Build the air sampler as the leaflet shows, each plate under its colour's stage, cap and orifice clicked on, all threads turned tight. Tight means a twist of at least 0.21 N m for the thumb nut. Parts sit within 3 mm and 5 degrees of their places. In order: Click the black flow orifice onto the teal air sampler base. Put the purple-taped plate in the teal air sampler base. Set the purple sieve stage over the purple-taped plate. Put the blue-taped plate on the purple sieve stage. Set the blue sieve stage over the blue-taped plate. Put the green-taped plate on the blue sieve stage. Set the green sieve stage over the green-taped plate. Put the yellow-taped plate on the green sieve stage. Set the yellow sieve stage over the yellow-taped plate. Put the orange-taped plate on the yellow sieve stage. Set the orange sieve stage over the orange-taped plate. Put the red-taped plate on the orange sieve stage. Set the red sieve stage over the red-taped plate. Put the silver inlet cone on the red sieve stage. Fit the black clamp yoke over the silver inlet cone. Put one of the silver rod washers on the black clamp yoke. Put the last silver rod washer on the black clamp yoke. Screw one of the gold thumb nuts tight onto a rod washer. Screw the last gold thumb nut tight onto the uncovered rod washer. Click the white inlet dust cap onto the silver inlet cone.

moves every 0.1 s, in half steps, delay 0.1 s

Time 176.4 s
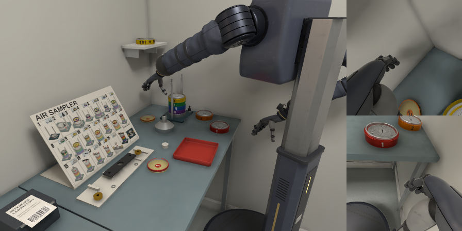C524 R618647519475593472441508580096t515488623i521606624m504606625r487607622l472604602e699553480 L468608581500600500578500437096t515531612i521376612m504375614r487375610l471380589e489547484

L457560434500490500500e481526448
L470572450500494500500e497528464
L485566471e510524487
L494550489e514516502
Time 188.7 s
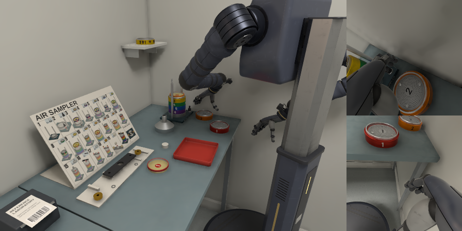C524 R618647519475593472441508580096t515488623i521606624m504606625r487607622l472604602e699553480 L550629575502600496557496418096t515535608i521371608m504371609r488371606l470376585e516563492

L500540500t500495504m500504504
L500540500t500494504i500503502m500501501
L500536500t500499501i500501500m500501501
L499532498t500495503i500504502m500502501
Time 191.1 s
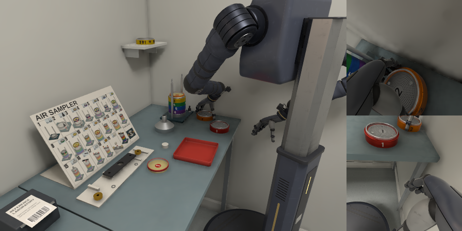C524 R618647519475593472441508580096t515488623i521606624m504606625r487607622l472604602e699553480 L550640575503600496557495418096t515515622i521384618m504380617r488388619l472401605e521566491

Lt500494502
Lt500493502i500503501m500502500r500500499l500489493
Lt500479504i500510504m500506502
Lt501466503i500516505m500509502r500501500
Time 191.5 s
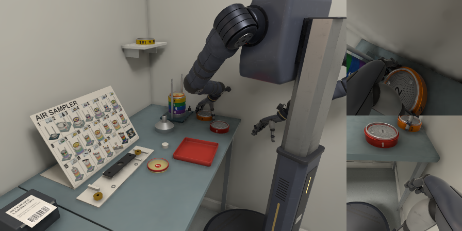C524 R618647519475593472441508580096t515488623i521606624m504606625r487607622l472604602e699553480 L550640575503600496557495418096t515506625i521387619m504383618r487388618l472392600e521566491

Lt501464502i499516505m500508502r500505502
Lt501469501i499517505m500507502r501507502l500501501
Lr501508503
Lt500471501i499518505
Ll500499500
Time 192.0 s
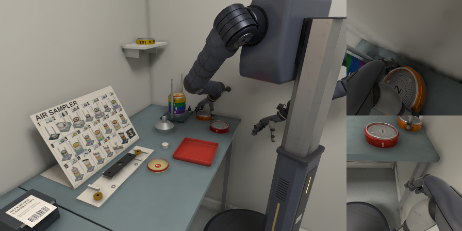C524 R618647519475593472441508580096t515488623i521606624m504606625r487607622l472604602e699553480 L550640575503600496557495418096t516501626i521388619m504385619r487388619l471391599e521566491

Lt499471501r501507502
hold
L500488500
L500464500e480486503
L494432502e464478506
L486406501e455472505
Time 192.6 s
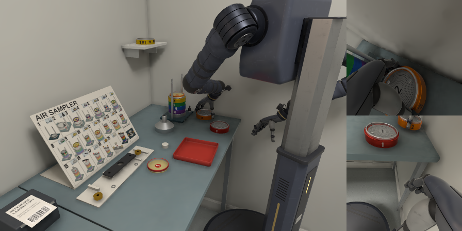C524 R618647519475593472441508580096t515488623i521606624m504606625r487607622l472604602e699553480 L550635576503600497557495418096t516501626i521388620m504385619r487388619l472392600e517564492

L476394502e453466505
L468390502t498470501r502507502e453462505
L464392503e454460506
L463392504e457456507
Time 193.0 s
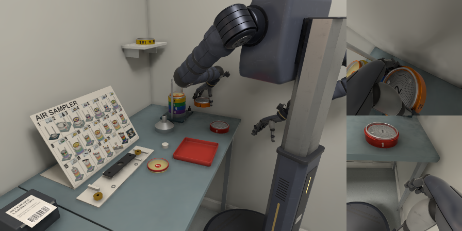C524 R618647519475593472441508580096t515488623i521606624m504606625r487607622l472604602e699553480 L545612576503600497557495418096t515501626i521388620m504385619r487388619l472392600e507556493

L463392504e462454507
L463392504e465452508
L463392504e468452508
L460394504e469450509
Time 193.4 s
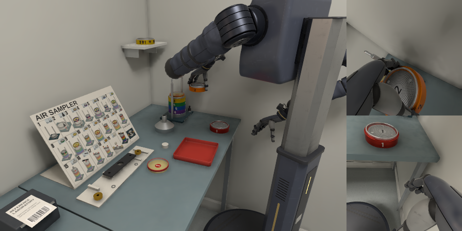C524 R618647519475593472441508580096t515488623i521606624m504606625r487607622l472604602e699553480 L536589577503600497557495418096t515502626i522388620m504385619r487388619l472391599e499546494

L445410505
L422436509
L401466510
L394490511
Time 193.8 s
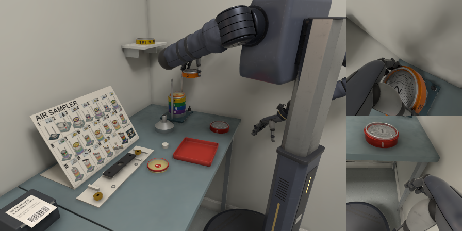C524 R618647519475593472441508580096t515488623i521606624m504606625r487607622l472604602e699553480 L523572579503600496557495418096t515502626i522388620m504385619r487388619l472391599e491538492

L414528508t498471501i497517505r503508502l500499499
L453574505
L486604501e507538484
L498608501
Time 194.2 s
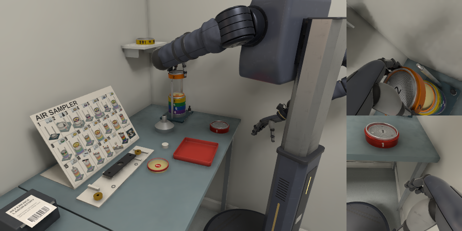C524 R618647519475593472441508580096t515488623i521606624m504606625r487607622l472604602e699553480 L507582580504600496556495418096t514502625i522389620m504385619r487388618l472393600e489542487

L502592499
L502570499
L502542499
L502518499
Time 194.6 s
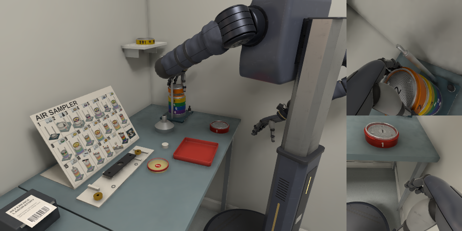C524 R618647519475593472441508580096t515488623i521606624m504606625r487607622l472604602e699553480 L507600580503600496557495418096t514502625i522389620m504385619r487387618l472393601e492549485

hold
Lt500470501i497515504m502507501r503509503
hold
L500502500500500503500
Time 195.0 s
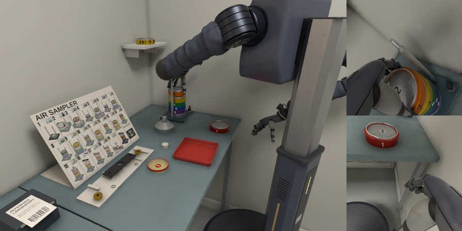C524 R618647519475593472441508580096t515488623i521606624m504606625r487607622l472604602e699553480 L507602580503600496557495418096t514502626i521389620m504385619r487387619l472393601e492549485

L503512503501500507500
L504518505502500509500
L503516503503500507500
L500514500
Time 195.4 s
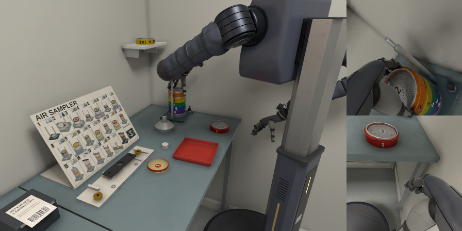C524 R618647519475593472441508580096t515488623i521606624m504606625r487607622l472604602e699553480 L508604581499600497557499418096t514502626i521389620m504385619r487387619l472393600e494551486

L500514500
L498512501t500485502i498508502m500503501r502504501l500499499
Lt500499500i500500501m500500501r500500501l500500501
Lt500501499i500498499m500498499r500498499l500498499
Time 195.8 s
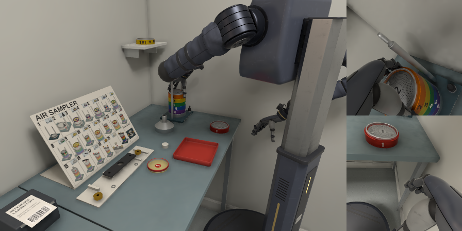C524 R618647519475593472441508580096t515488623i521606624m504606625r487607622l472604602e699553480 L507607581498600498557500418096t514503625i522389620m504385619r487387619l473394601e495551486

Lt500502498i500497498m500497497r500497498l500496497
Lt500503498i500497497m500496496r500496497l500495496
Lt500509497i500492494m500491494r500492494l500490491
Lt501521491i500491493m500491494r500491493l499490492
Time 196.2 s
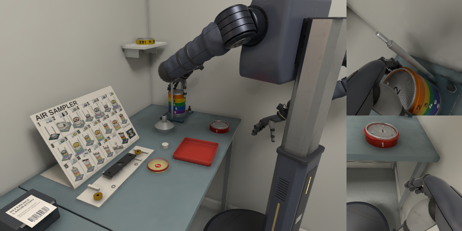C524 R618647519475593472441508580096t515488623i521606624m504606625r487607622l472604602e699553480 L507607581498600498557500418096t514506623i522385618m504381616r487383616l472389597e495552486

Lt500521491i499494496m500495497l499492493
Lt498515492i499497499m500500501r501497497
Lt500507495
L499486498i500499500l500499499
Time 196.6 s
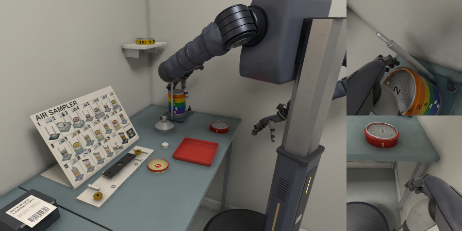C524 R618647519475593472441508580096t515488623i521606624m504606625r487607622l472604602e699553480 L507607581498600498557500418096t514528614i521377613m504375612r487375610l471380589e495552486

L497464497t501502499e486480501
L489444483500498500500
L473434457500494500500
L459442433500492500500
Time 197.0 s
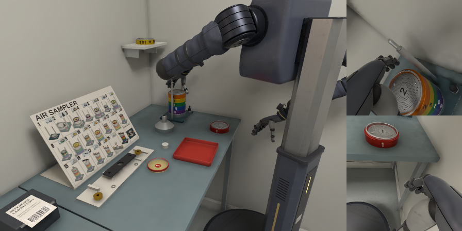C524 R618647519475593472441508580096t515488623i521606624m504606625r487607622l472604602e699553480 L506599579497600498558500418096t515531613i521376613m504376613r488375610l471379589e489548483

L450462415499490498500
L446488405499488498500
L450510402500488500500e457500409
L455530403500490500500e466502407
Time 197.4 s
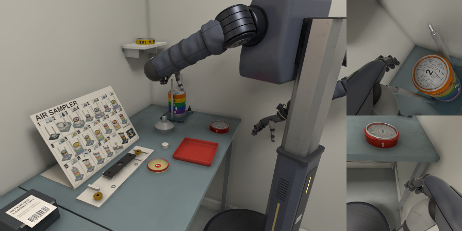C524 R618647519475593472441508580096t515488623i521606624m504606625r487607622l472604602e699553480 L495592560498600498564500423096t515531612i521376612m504376613r488375610l471379589e478547465

L461544406499492498500e476506406
L466550407499490498500e484508410
L471552406500488500500e491506412
L473554406500486500500e494502413
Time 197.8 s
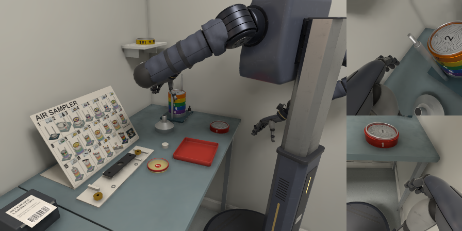C524 R618647519475593472441508580096t515488623i521606624m504606625r487607622l472604602e699553480 L487602540498600498570500428096t515531612i521376612m504376613r488375610l471379589e474548445

L473554406500488497500
L476554406499488498500
L478552405500488500500
L482548401500490500500
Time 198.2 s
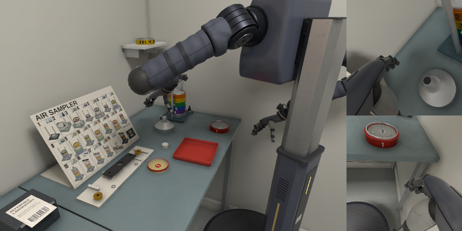C524 R618647519475593472441508580096t515488623i521606624m504606625r487607622l472604602e699553480 L481613519499600498576500435096t515531612i521376612m504376613r488375610l471379589e474547426

L487538398500490500500
L492528394500488500500
L496520390500490500500
L501516389500490500500e506446431
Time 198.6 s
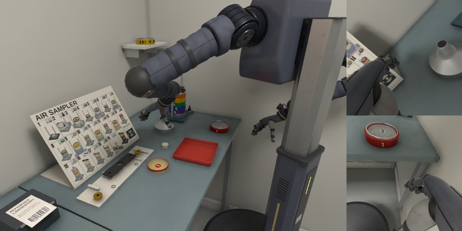C524 R618647519475593472441508580096t515488623i521606624m504606625r487607622l472604602e699553480 L478621497499600499581500442096t515531612i521376612m504376613r488375610l471379589e476540409

L506514390502488499500
L510512392502486499500
L513514392499486498500
L515514393499488498500
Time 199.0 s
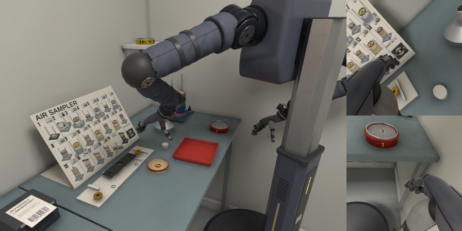C524 R618647519475593472441508580096t515488623i521606624m504606625r487607622l472604602e699553480 L479624473500600500586500449096t515531612i521376612m504376613r488375610l471379589e478529396

L513512395500488500500
L511510409500490500500
L509510434500494500500
L504506461499496498500
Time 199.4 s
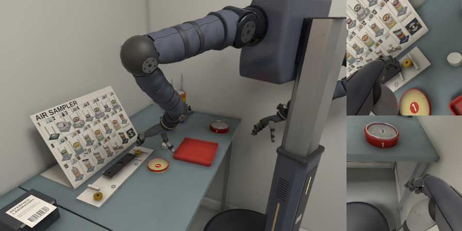C524 R618647519475593472441508580096t515488623i521606624m504606625r487607622l472604602e699553480 L482626452500600500590500456096t515531612i521376612m504376613r488375610l471379589e479520390

L502502483
hold
hold
hold
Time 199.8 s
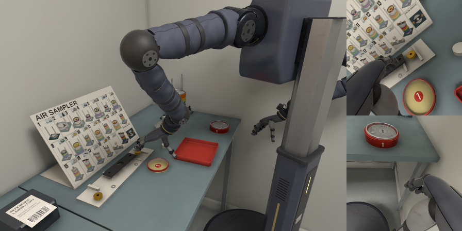C524 R618647519475593472441508580096t515488623i521606624m504606625r487607622l472604602e699553480 L482627448501600499590499457096t515531612i521376612m504376613r488375610l471379589e480519390

Lt501498501i500502502m500501501r500502501
Lt501493505i501508506m501505504r499520506l500507506
Lt501487508i502514510m502512508r500564497l503540518
Lt502485509i502516510m502515510r502576471l507572501
Lt500488506i502511506m501513508r503557455l507570467
